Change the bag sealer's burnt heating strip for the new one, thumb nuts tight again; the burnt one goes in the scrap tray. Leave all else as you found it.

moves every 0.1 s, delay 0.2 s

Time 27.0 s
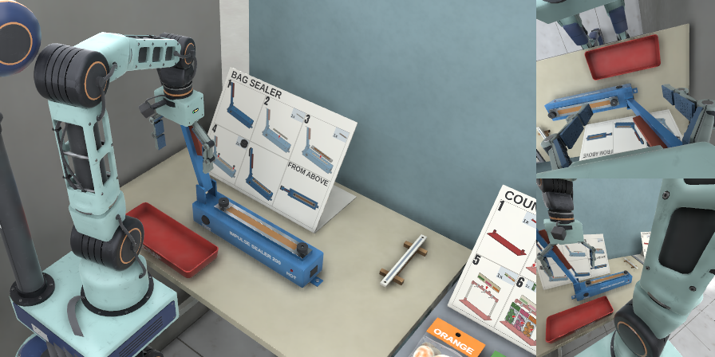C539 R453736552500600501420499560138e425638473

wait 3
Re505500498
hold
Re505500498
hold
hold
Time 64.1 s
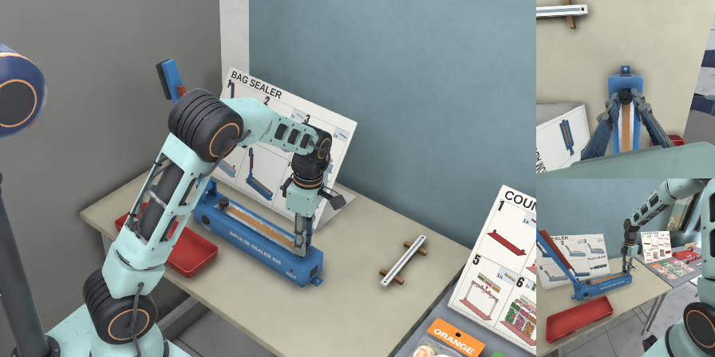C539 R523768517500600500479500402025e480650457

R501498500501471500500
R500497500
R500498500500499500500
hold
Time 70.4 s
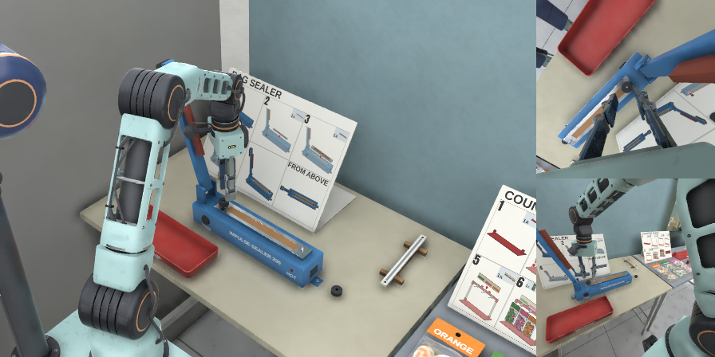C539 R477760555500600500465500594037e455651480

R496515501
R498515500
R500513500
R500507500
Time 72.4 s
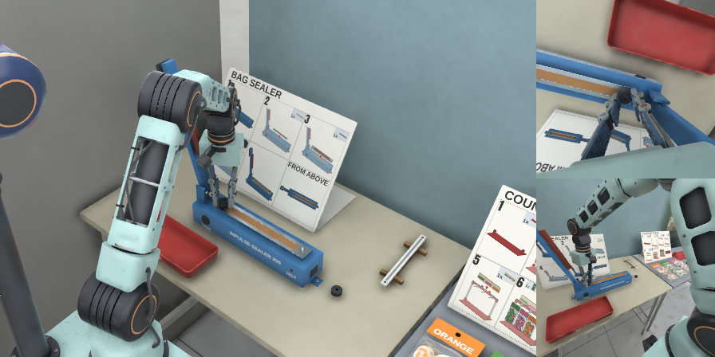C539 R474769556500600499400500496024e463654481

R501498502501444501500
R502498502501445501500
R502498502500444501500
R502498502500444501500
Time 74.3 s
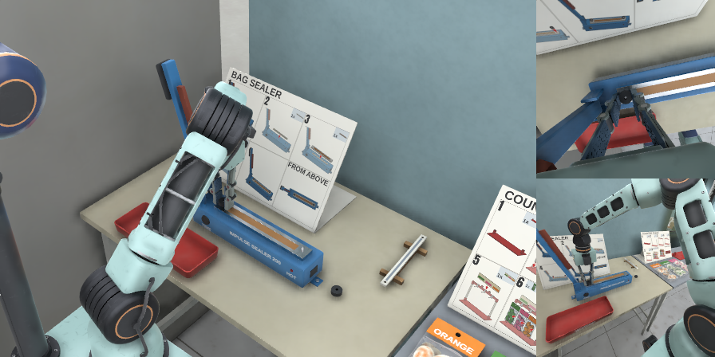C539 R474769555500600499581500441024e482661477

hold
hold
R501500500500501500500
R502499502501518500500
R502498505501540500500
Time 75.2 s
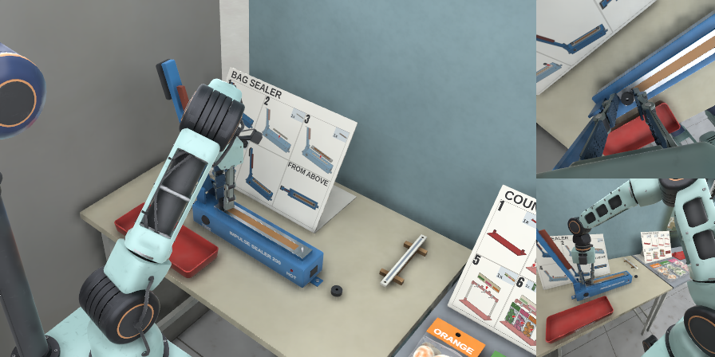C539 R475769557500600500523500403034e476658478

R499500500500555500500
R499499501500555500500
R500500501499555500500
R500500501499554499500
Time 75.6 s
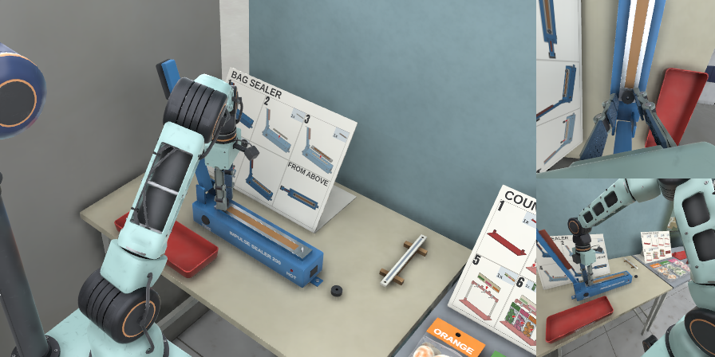C539 R474769556499600500444500417034e470656479

R500500500500556499500
R500500500500555500500
R500500499500555500500
R500500500500555499500
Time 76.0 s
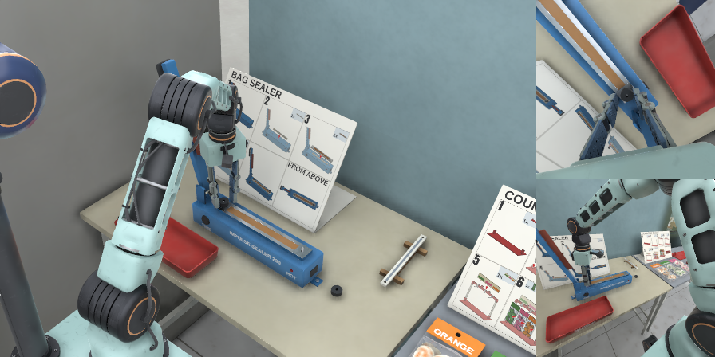C539 R475769557499600500401499485034e464655481

R499500500500555499500
R500501500500555500500
R500501500500554500500
R500500500499554500500
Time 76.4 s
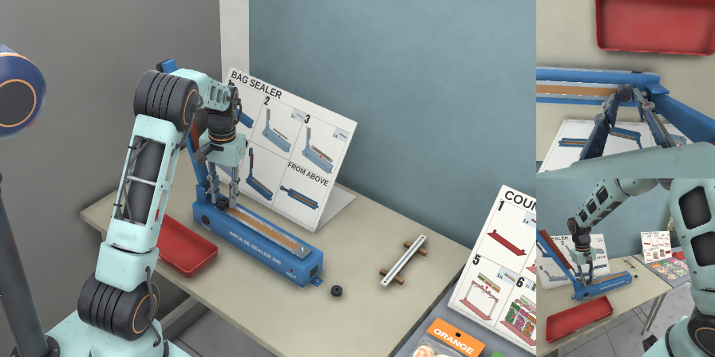C539 R474769557500600500416500554034e458654483

R499500500499536500500
R500500500500514500484
hold
hold
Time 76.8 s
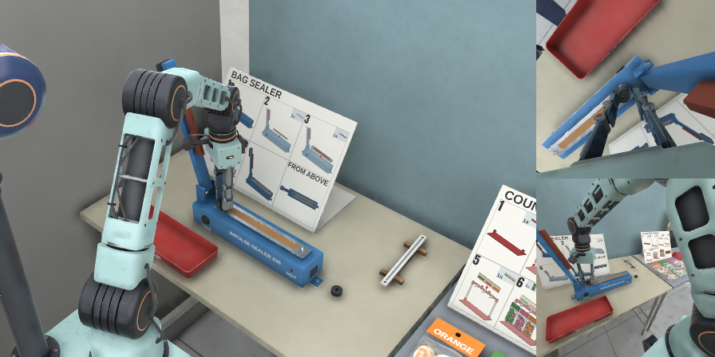C539 R475769557500600500464500593034e455654484

hold
hold
hold
R499500503501498500490
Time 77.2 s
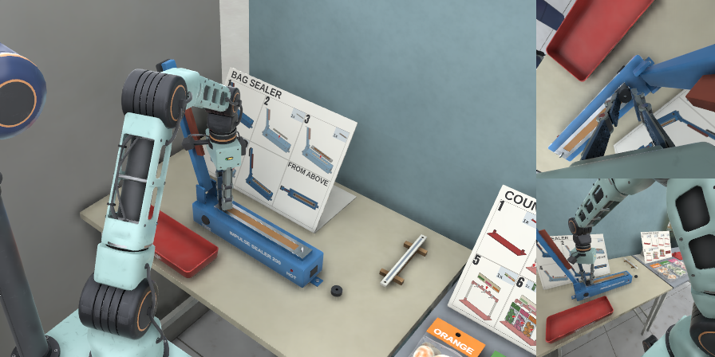C539 R475769556500600499465501594025e455654484

R499500503501481500500
R499499503501459500500
R499499503501447501500
R499499503501445501500
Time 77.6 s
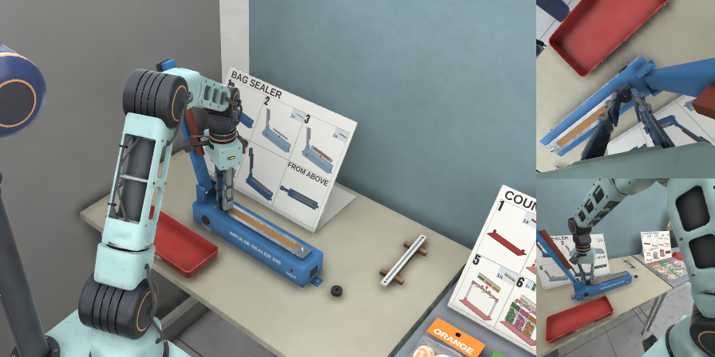C539 R475769556500600499439501580025e456654483

R500499502501444501500
R500499502501443501500
R501499502501444501500
R501499502501443501500
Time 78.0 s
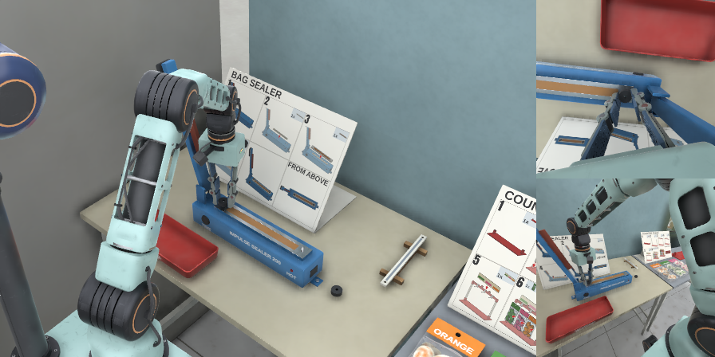C539 R474769556501600499400501500025e461654482

R502499502501444501500
R503499502501444501500
R503498502501444501500
R504498502501443501500
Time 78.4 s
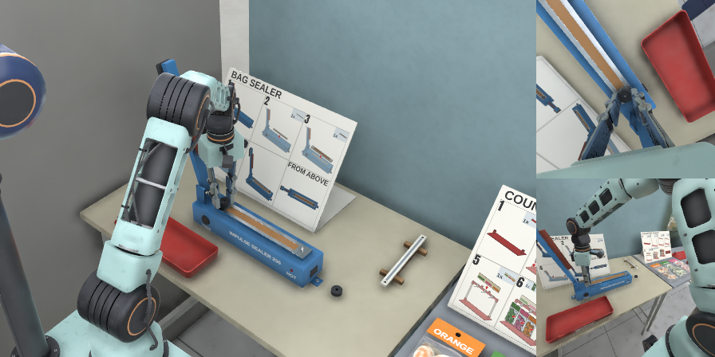C539 R473769556500600499432499426025e467655480

R505498503501444500500e520506495
R505498503501444500500e520506495
R505498504501443500500
R505498504501444500500
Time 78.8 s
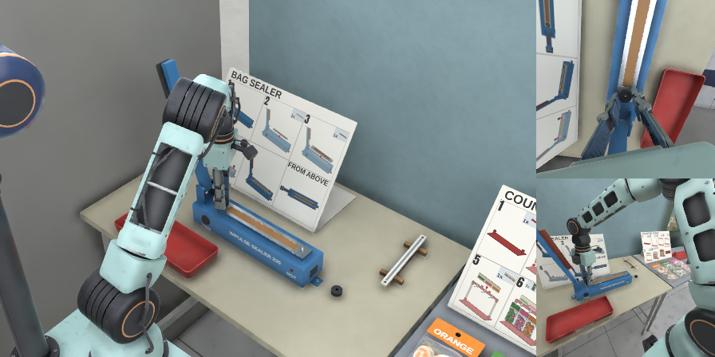C539 R473769555499600499509499400025e474657478

R506498505502444500500
R506498506502445500500
R505498506502463499500
R504497506502484499500
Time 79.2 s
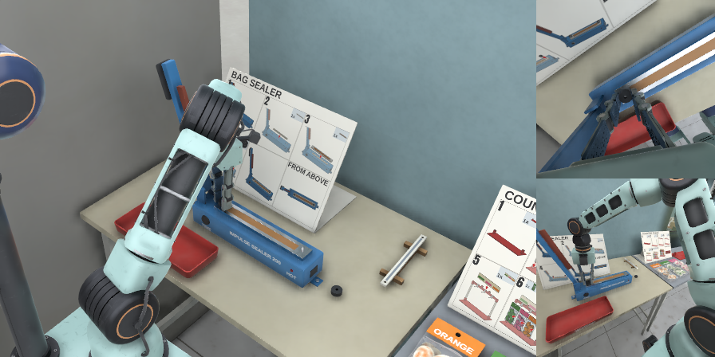C539 R474769555499600498577500436024e481660477

hold
hold
R500500500500500500500
hold
hold
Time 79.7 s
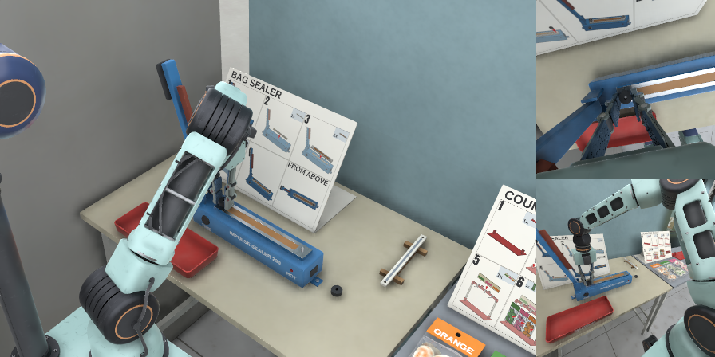C539 R474769555499600498580500440024e482661477

hold
R500500501500500500510
hold
R500500500
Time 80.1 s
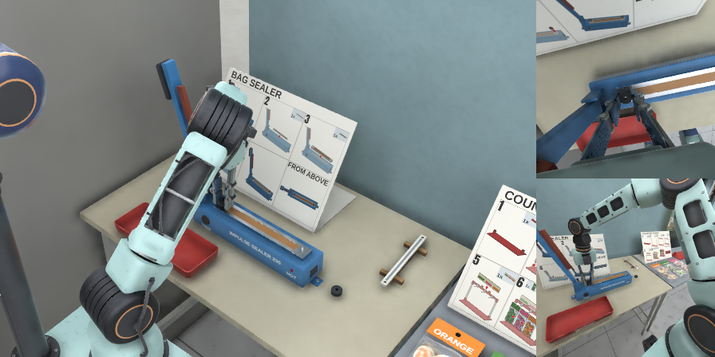C539 R474769555499600498580500440024e482661477

hold
hold
R501499502501513499500
R503498504501535499500
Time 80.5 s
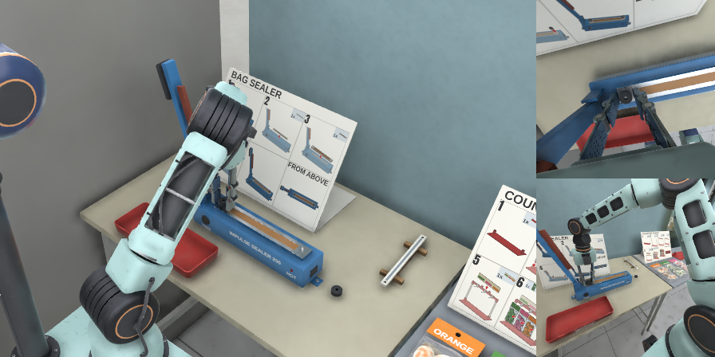C539 R474769555499600498580500440034e482661477

R502497504501550499500
R501498502500555499500
R500500500500555500500
R500500500500556500500
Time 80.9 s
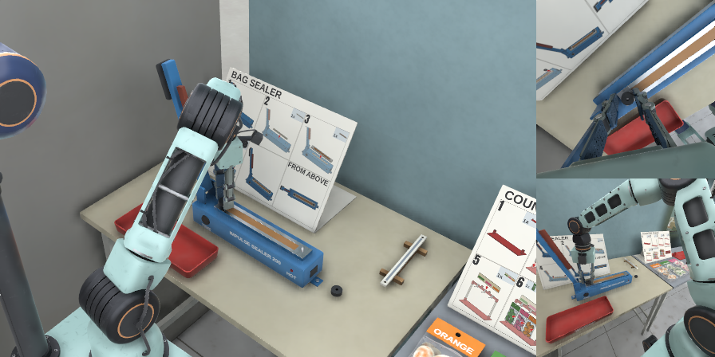C539 R474768557500600500528500404034e476658478

R499500500500554500500
R499500501500555500500
R499500501499554500500
R500500501499555500500
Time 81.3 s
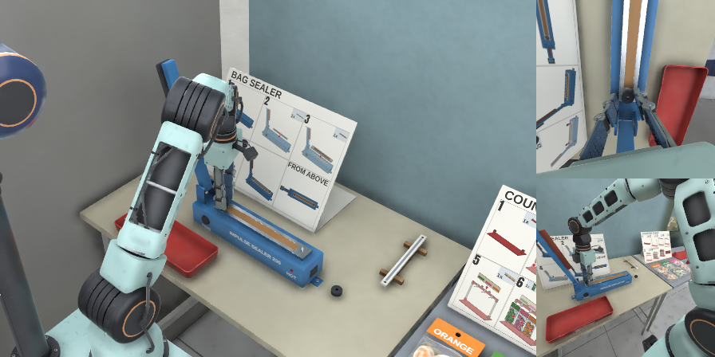C539 R475768556499600500448500415034e470656479

R500500501500556499500
R500500500500555499500
R499500500500555500500
R500500500500555500500
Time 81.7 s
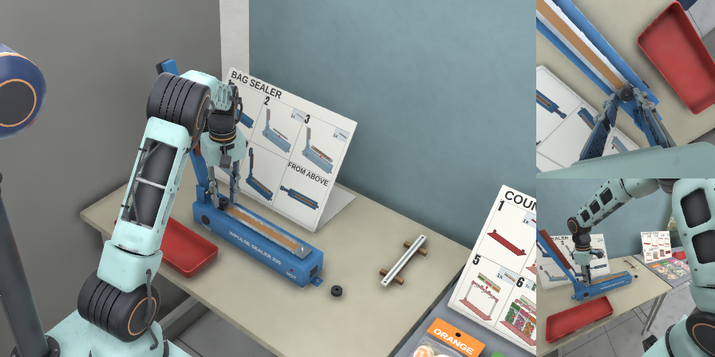C539 R474768557500600500400500491034e464654481

R500500500499555500500
R500500500499556500500
R500501500500556499500
R500501499500555499500
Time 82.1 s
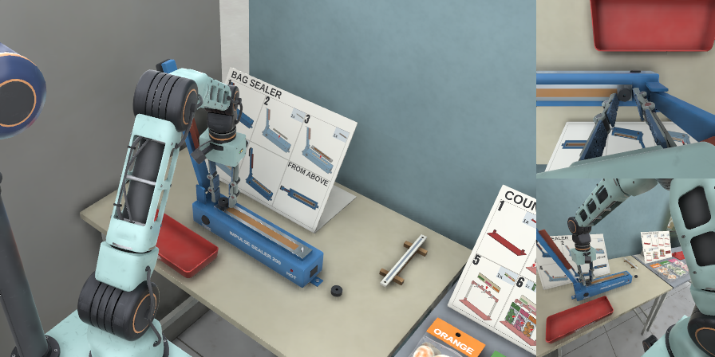C539 R475768557500600500426500567034e458654483

R500500500500540500500
R500500500500518500484
hold
hold
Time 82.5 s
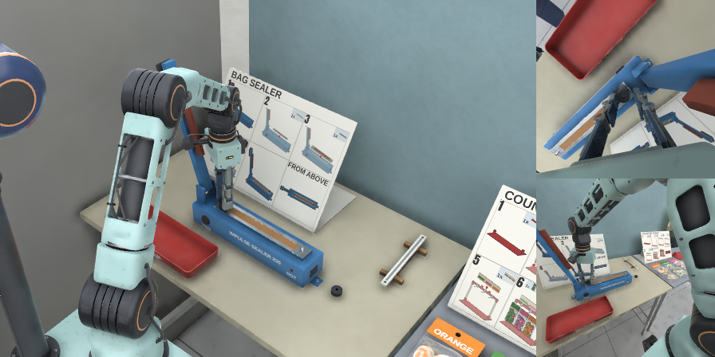C539 R475768557500600500465500594034e454654484

hold
hold
hold
hold
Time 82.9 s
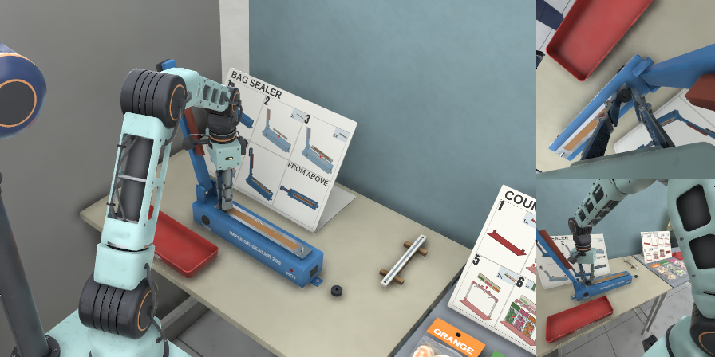C539 R475768556500600500465500594026e454654483

R498500503500485501490
R498499503501463501500
R498499503501448501500
R499499503501444501500
R499499502501443501500
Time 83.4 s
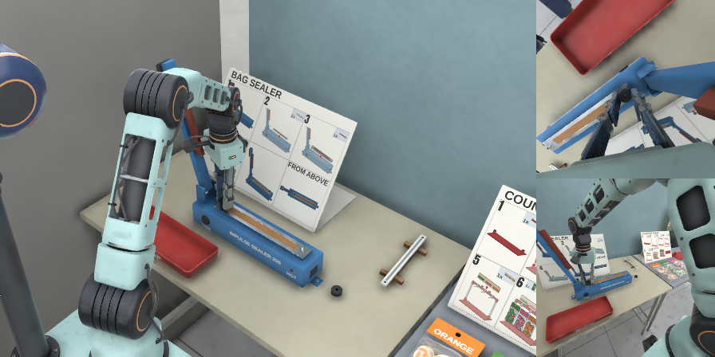C539 R475768556500600499436501577026e457654483

R500499502501443501500
R500499502501443501500
R501499501501443501500
R502499501501444501500
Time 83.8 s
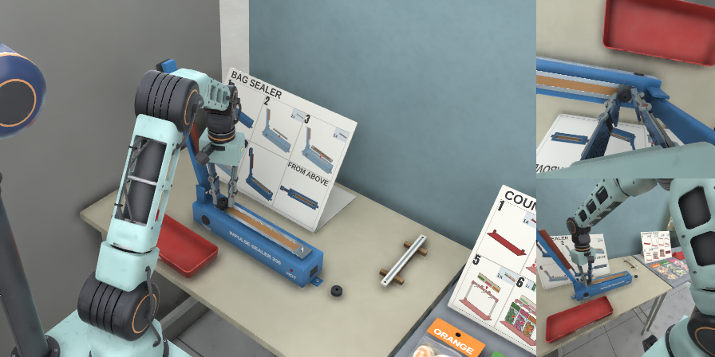C539 R474768556500600499400500503025e462654482

R503499502501444501500
R503499502501445501500
R504498502501445501500
R505498503501443500500
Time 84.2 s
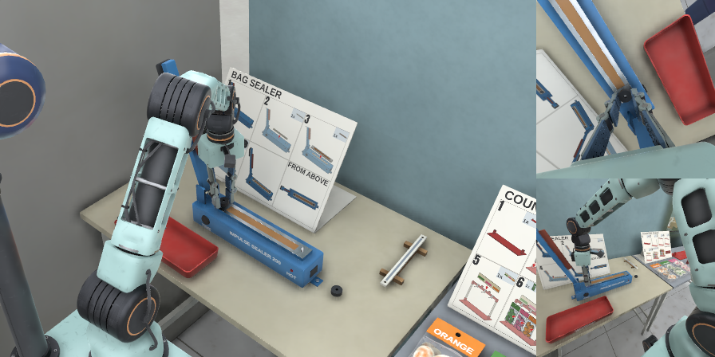C539 R473769556500600500437499422025e468655480

R505498503501443500500
R505498504501444500500e520507496
R506498505501444500500
R506498505502444499500
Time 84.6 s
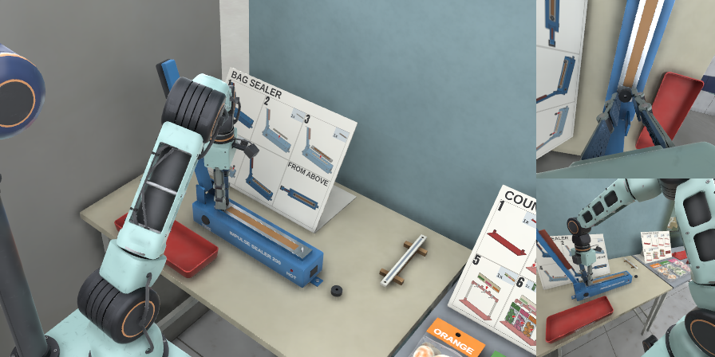C539 R473769555499600499515499401025e475657478

R506498506502445499500
R505498506502459499500
R503498505501480500490
R503498505502494499490
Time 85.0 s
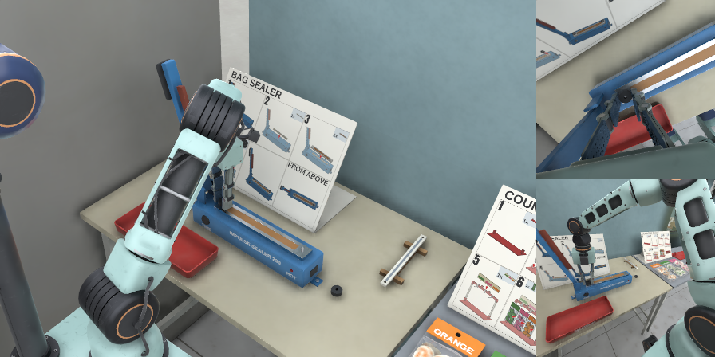C539 R474769555499600498575499434024e482660477

R503498505502499499490
hold
hold
R500500500500500500500
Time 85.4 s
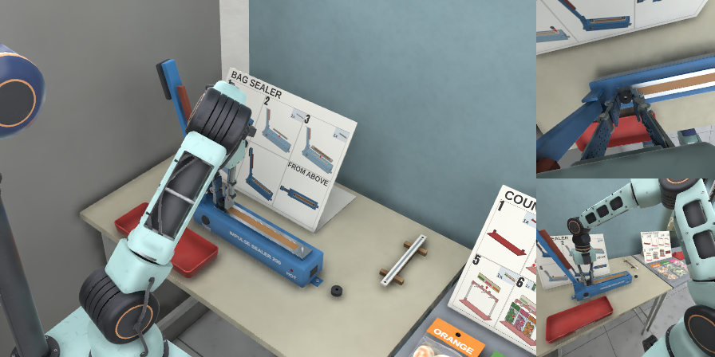C539 R474769555499600498581500441024e482661477

hold
hold
hold
R500500501500500500510
hold
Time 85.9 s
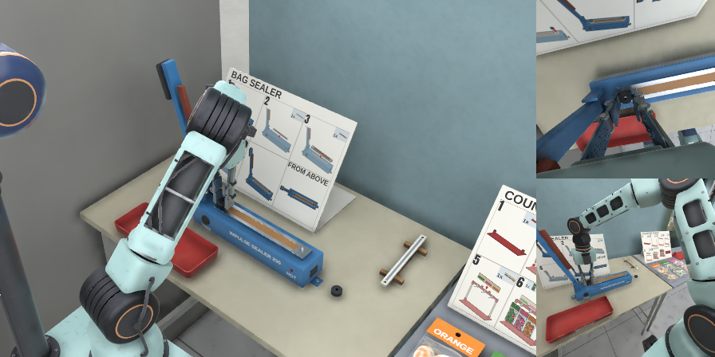C539 R474769555499600498581500441024e482660477

hold
hold
R501500500500502500500
R502499502502520499500
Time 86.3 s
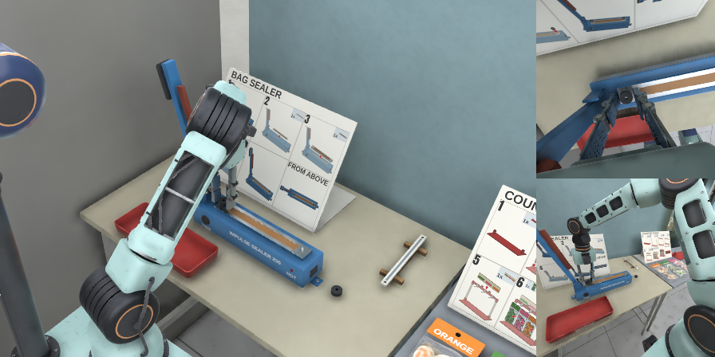C539 R474769556499600498581500441034e482661477

R502498504502541499500
R501498503500552499500
R501500501499556500500
R500500500500555500500
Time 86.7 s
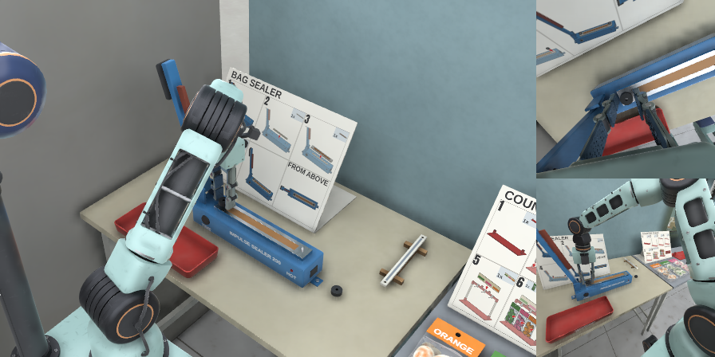C539 R475768557500600500542500409034e477658478

R499500500500556500500
R499500500500556499500
R499500501500555499500
R499500501500555500500
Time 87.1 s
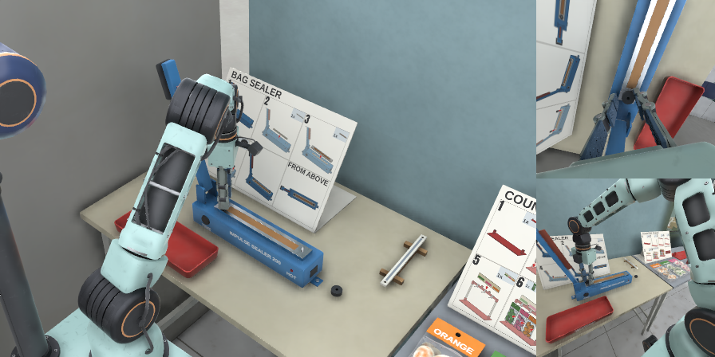C539 R475768556499600500471499404034e471656479

R500500501500555500500
R501500500500555500500
R500500500500555500500
R500500499499555500500
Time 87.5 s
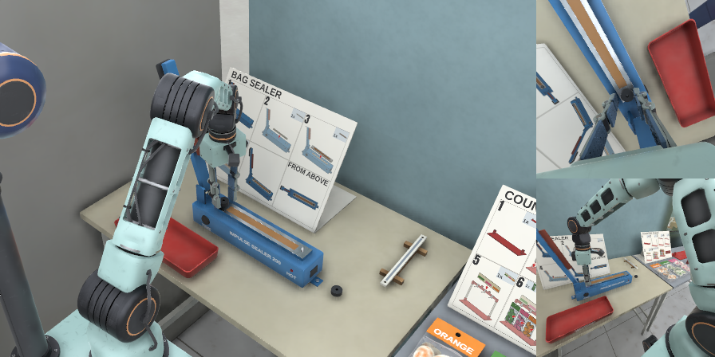C539 R474768557500600500410500457034e465655481

R500500500499555499500
R500500500500555499500
R500500500500554500500
R500500499500554500500
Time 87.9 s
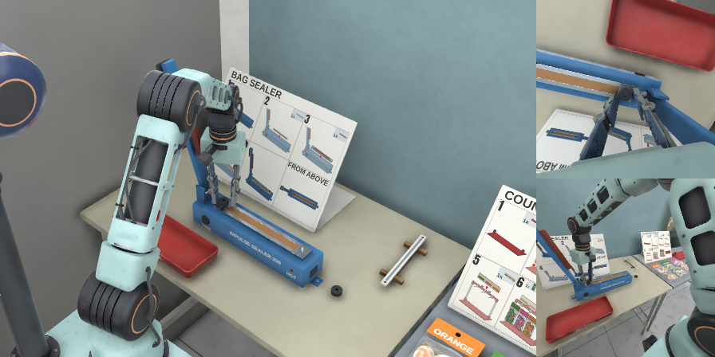C539 R475768557500600500407500538034e459654482

R500501500499553500500
R499501500500535500500
R500500500500513500484
R500500500
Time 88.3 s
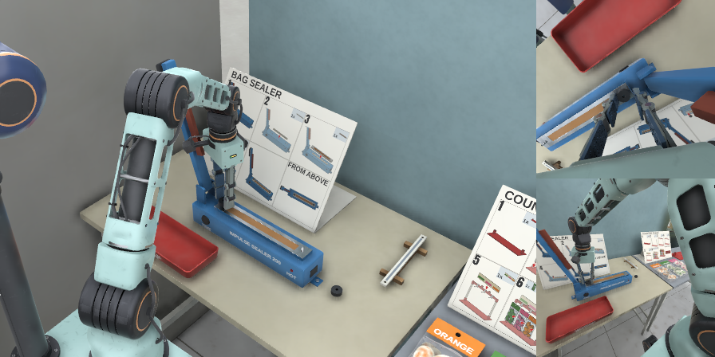C539 R475768557499600500463500593034e455654484

hold
hold
hold
hold
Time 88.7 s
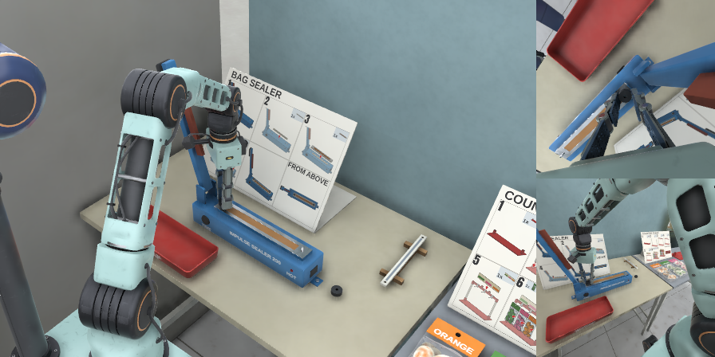C539 R475768556499600499465500594026e454654484

R499500503501497499490
R499500503501478500500
R499500504501457500500
R499499503501447501500
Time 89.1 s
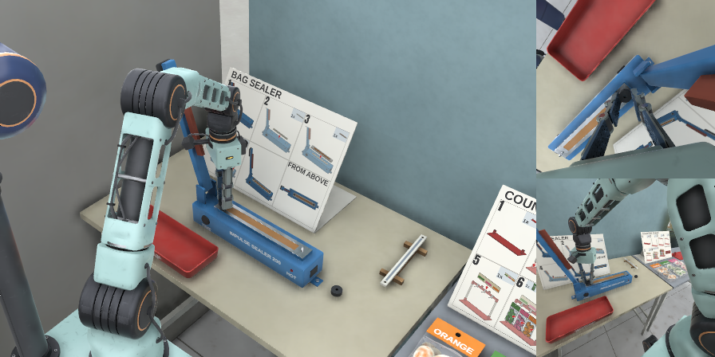C539 R475768556500600499453501588025e455654483

R500499503501443501500
R500499502501444501500
R501499502501444501500
R501499502501443501500
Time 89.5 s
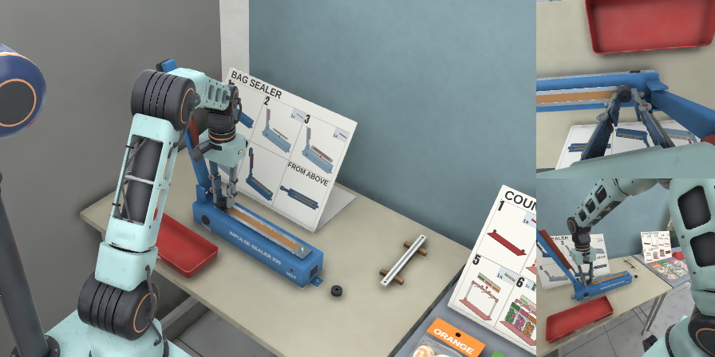C539 R474768556500600499402500518025e460654482

R502499502501444501500
R502499502501444501500
R503499502501444501500
R504499502501443501500
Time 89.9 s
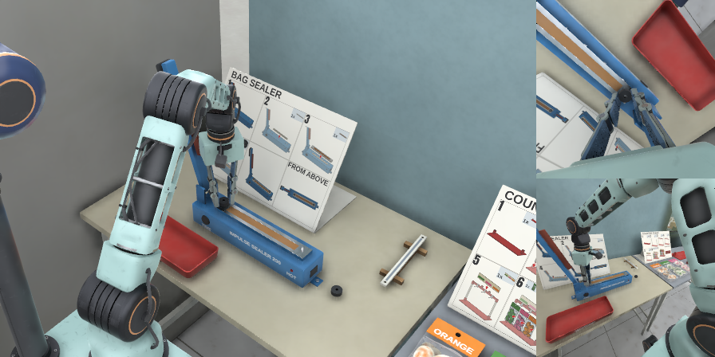C539 R474768556500600499414500449025e465655481

R504499503501443501500
R505498503501443500500
R505498504501444500500
R505498504501444500500e520507495
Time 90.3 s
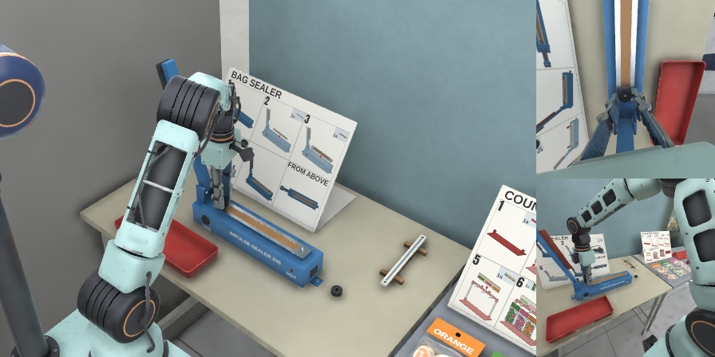C539 R473768556499600499491499400025e471656479

R506498505502444500500
R506498505502444500500
R506498506502446500500
R505498506503465499500
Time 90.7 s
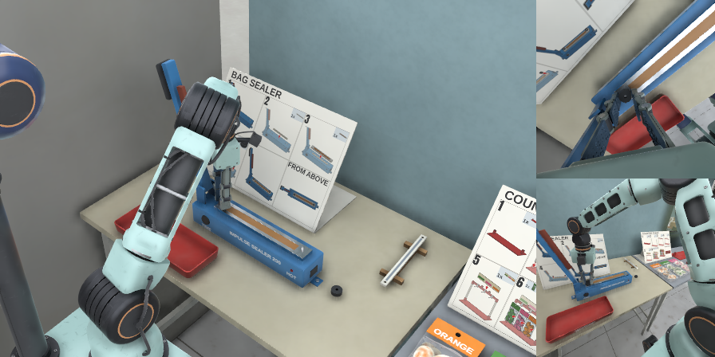C539 R473768555499600498567499425025e479659478

R504498506503486499500
R503498505502497499490
R503498505502499499490
R503498505502500499490
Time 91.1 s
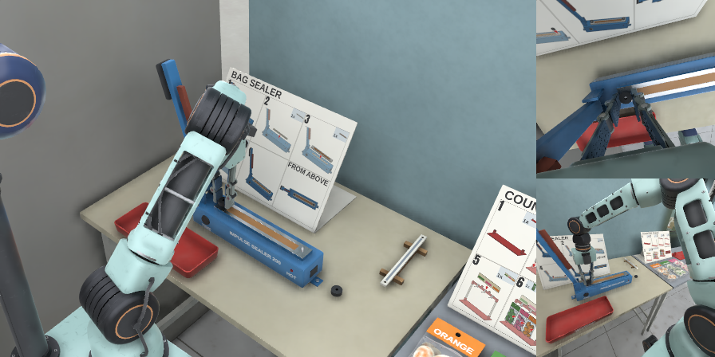C539 R474768555499600498581500441024e482660477

hold
hold
R500500500500500500500
hold
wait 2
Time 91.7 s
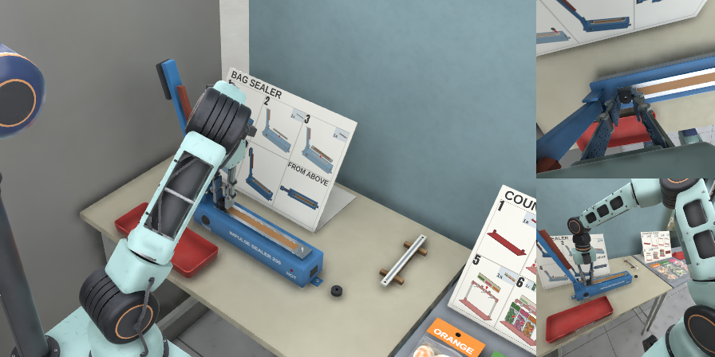C539 R474768555499600499581500441024e482660477

R500500501500500500510
hold
hold
hold
R501500500501506500500
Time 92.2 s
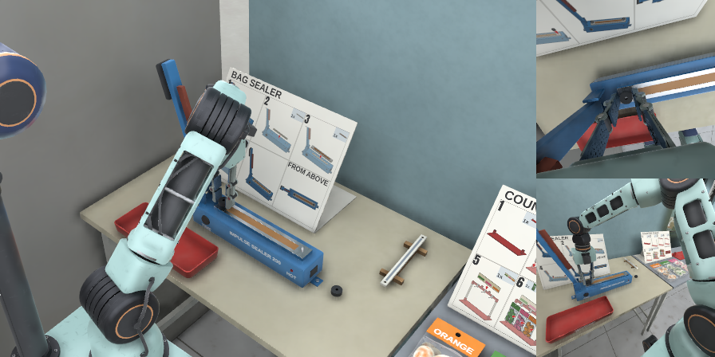C539 R474768556499600499580500441034e482660477

R502499502501526499500
R502498503501546499500
R501499503500554499500
R501500501500555500500
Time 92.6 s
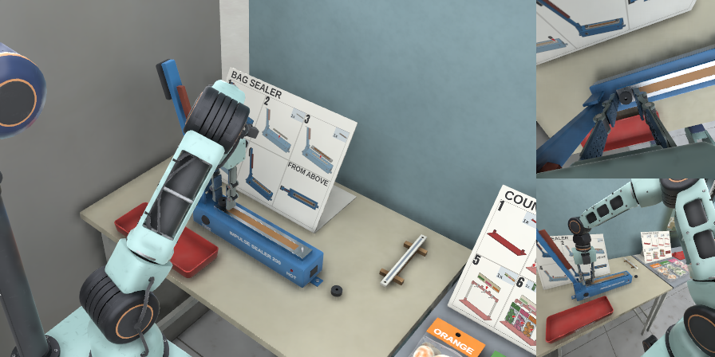C539 R474768556500600500563500422034e479659477

R500500500500554500500
R499500500500555500500
R499500500500556500500
R499500501500555500500
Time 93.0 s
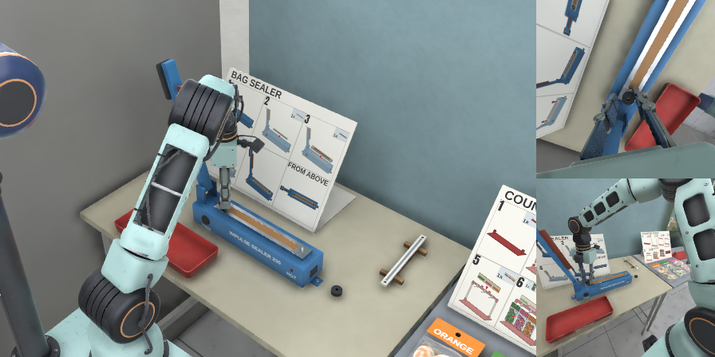C539 R475768556500600500475500403034e472656479

R499500501499554500500
R499500501499555500500
R500500500500555499500
R500500500500555499500
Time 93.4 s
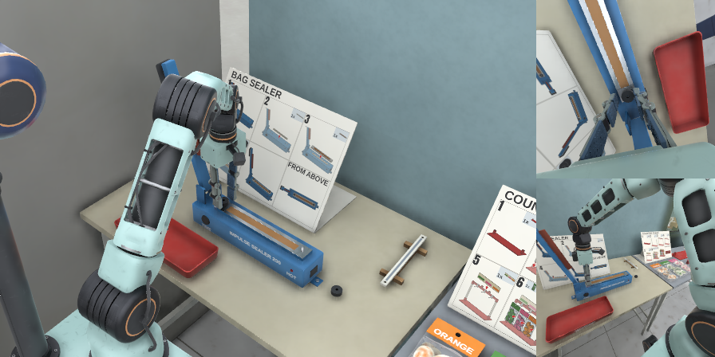C539 R475768557499600500417499444034e466655481

R500500500500554500500
R500500500500554500500
R500500499499555500500
R500500500499556500500
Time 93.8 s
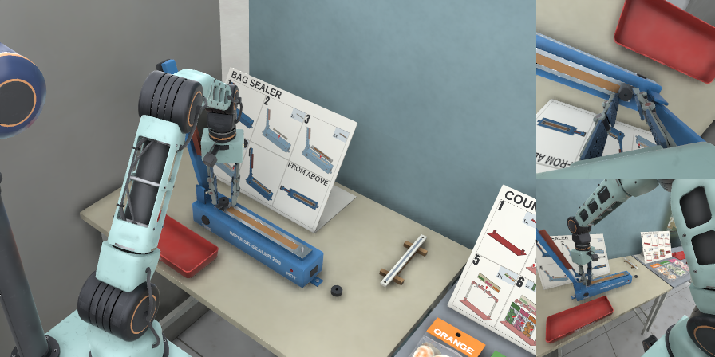C539 R475768557500600500406499533034e460654482

R500501500500556499500
R500501500500548499500
R500500500500527500500
R500500500500508500484
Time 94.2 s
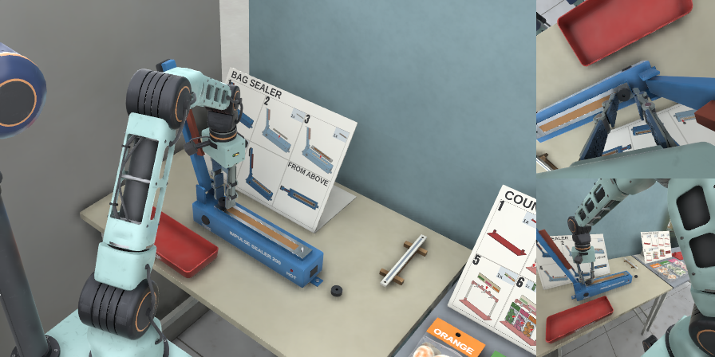C539 R475768557500600500458500591034e455654483

hold
hold
hold
hold
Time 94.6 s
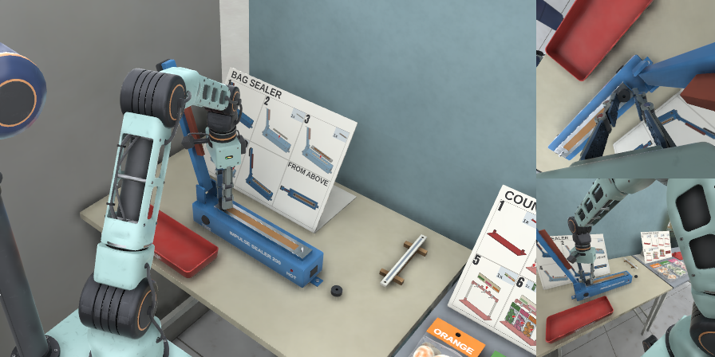C539 R475768556500600500465500594026e454654483

hold
R498500503501493500500
R499499503501472501490
R499499503501453501500
